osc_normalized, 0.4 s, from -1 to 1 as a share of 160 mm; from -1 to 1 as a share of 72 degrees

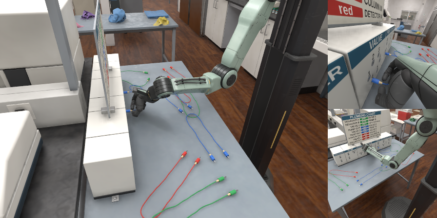R 678 71 35, 47 1 -88, 4 -100 0, 7, tips 22 38 128, 24 75 131, 8 53 88, -13 48 79. Base. Camera 685 953 680, -15 -80 -58, -98 18 0

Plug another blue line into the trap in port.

[-0.007, -0.006, -0.001, 0.000, 0.000, 0.000, 0.88, 0.000, 0.000, 0.000, 0.000, 0.000, 0.000, 0.000, -0.001, 0.007, 0.000, 0.000, 0.007, -0.002, 0.000, 0.000]
